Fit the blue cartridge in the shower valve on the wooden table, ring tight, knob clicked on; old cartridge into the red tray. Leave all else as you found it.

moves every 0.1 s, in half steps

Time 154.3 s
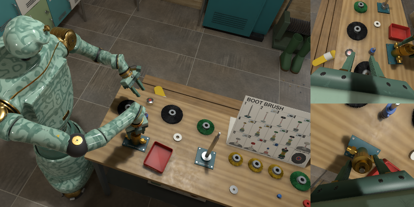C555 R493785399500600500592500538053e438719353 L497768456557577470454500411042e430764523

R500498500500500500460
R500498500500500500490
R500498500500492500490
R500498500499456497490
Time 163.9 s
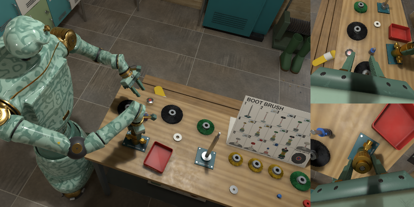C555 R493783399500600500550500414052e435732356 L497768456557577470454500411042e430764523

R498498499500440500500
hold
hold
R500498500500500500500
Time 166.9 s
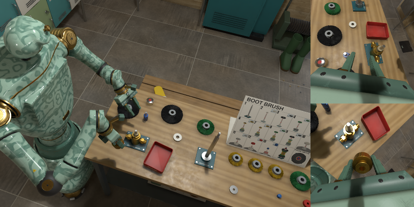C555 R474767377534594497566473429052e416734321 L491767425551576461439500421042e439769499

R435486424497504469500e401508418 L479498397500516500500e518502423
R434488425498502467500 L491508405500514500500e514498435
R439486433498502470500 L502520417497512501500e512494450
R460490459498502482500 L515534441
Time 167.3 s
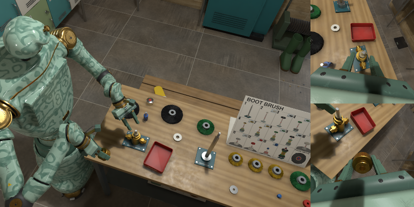C555 R459764360557582494555457428052e393736305 L490770402546576455431500428042e443769484

R486496486 L525542462
L521534483
L508522496
hold
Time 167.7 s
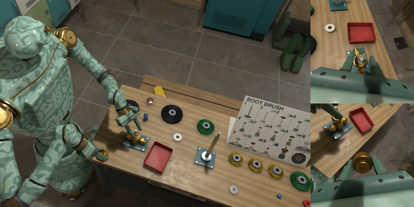C555 R459764360557582494555456429052e390736303 L493776398546576455430500428042e444768483

L499502504500500500500
L501500503
L500500500500500500460
L500498500500500500460
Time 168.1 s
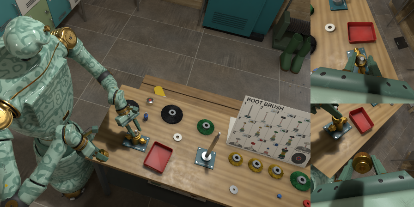C555 R459764360557582494555456429052e390736303 L493777399546576455430500428019e444768483

L499498502500500500466
hold
hold
hold
L500478500
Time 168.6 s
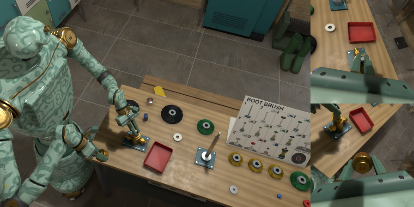C555 R459764360557582494555456429052e390736303 L493776399546576455430500428011e444768483

L498454499
L497430501e517486468
L504420498e521482461
L528452483500498500500
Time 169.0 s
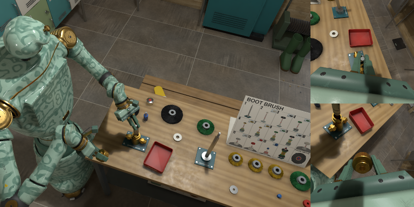C555 R459763360557582494555456429052e390736303 L494762398546576455430500428011e447766477

L555494467500496500500
L571514461500494500500
L573516459498494499500
L570516460499494497500
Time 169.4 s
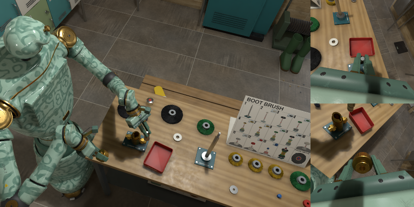C555 R459764360557582494555456429052e390736303 L509765389548577457433500425011e454759471

L565516464499494497500e518472466
L540508479
L514502493
hold
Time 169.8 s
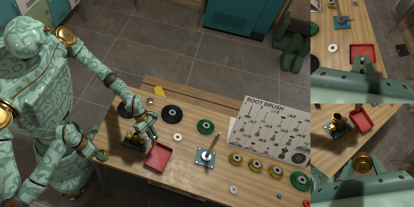C555 R459764360557582494555456429052e390736303 L516767385549576458435500424011e457755466

hold
L518518476
L535536454500502500500
L537550452
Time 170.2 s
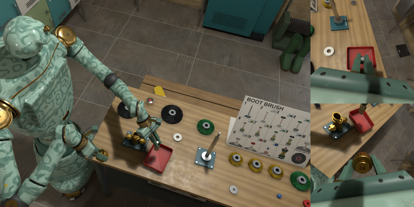C555 R459764360557582494555456429052e390736303 L521772379549577458434500425011e458752462

L526558464
L513562484
L503562495
L499546502
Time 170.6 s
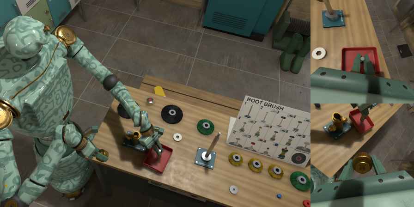C555 R459764360557582494555456429052e390736303 L524785376549576458434500425011e457751459

L499528502
L499516502
L497514501
hold
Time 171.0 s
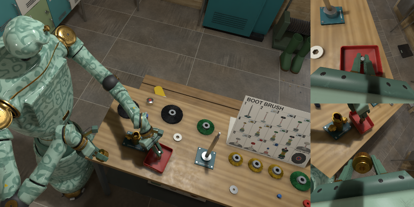C555 R459763360557582494555456429052e390736303 L524788376549576457434500425011e456752459

hold
hold
L500508500501500503535
hold
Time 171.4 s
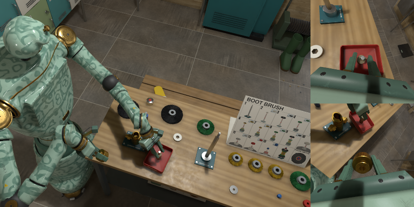C555 R459764360557582494555456429052e390736303 L523789376549576458434500425031e456752459

hold
hold
L494474506500502500500
L487436516
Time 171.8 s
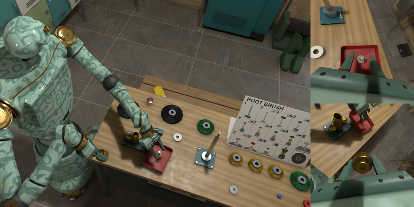C555 R459764360557582494555456429052e390736303 L523786376548576457434500425046e457752460

L478430541509510504500
L470456571521522512500e511506541
L466486595529532517500
L466500605533536519500
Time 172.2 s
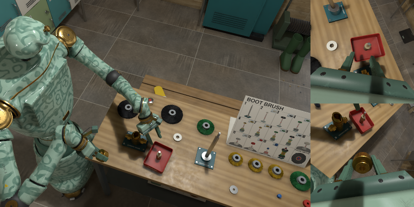C555 R459764360557582494555456429052e390736303 L516778392535586463422505438046e459753469

L467502608534536520500
L467502608534536520500
L469500609534536520500
L468502610534538520500
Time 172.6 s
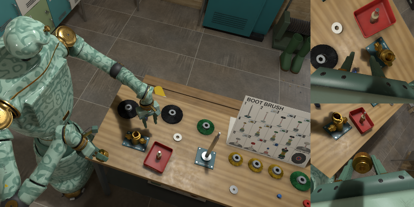C555 R459763360557582494555456429052e390736303 L510778412517596476409506459046e462751481

L466502612537538520500
L469500612537536520500
L477498588528528516500
L489498546515514510500
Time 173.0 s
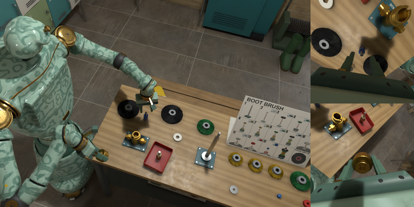C555 R459763360557582494555456429052e390736303 L504779435501600498401501485046e466746494

hold
L497500501502500501500
hold
hold
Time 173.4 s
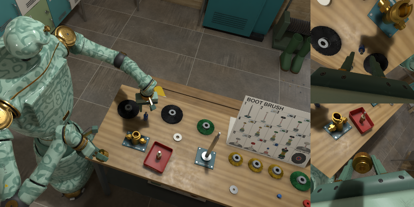C555 R459763360557582494555456429052e390736303 L504779435500600500401500486046e466745494

L501518503500492500500
L501538503500486500500
L498546503500484500500e478532490
L499542504501484498500
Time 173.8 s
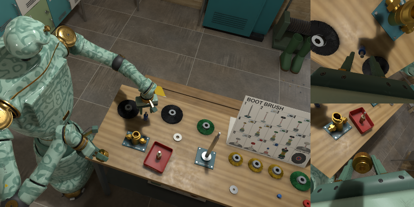C555 R459763360557582494555456429052e390736303 L504785436500600500403500477046e464749493

L499532502
L500522500500496500500
hold
hold
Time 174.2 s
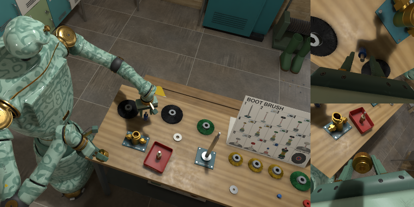C555 R459764360557582494555456429052e390736303 L504791436500600500404500473046e461752492

hold
L497500501500500500460
L499500502500500500460
L500498500500500500472
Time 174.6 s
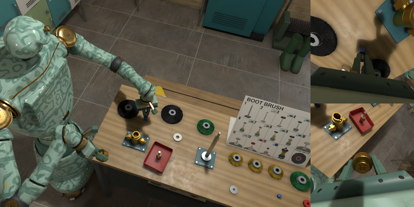C555 R459764360557582494555456429052e390736303 L504791436500600500404500473011e461752493

L500498500
hold
hold
L500454500
L499410497
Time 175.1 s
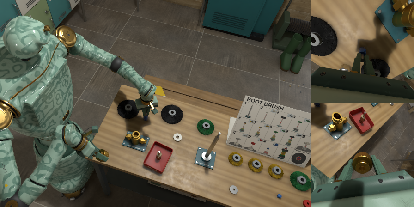C555 R459764360557582494555456429052e390736303 L504787436500600500404500473010e463750493

L494392487500504500500e551420514
L488402468500506500500e550414500
L479428441500510500500e540426472
L470456415499514502500e526450443
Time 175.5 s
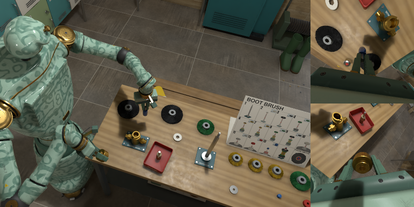C555 R459763360557582494555456429052e390736303 L502768429501600500403501477010e473734492

L464480402499516502500e513478422
L464492399500518500500e501494415
L464496399500518500500e493498409
L465496407498518499500
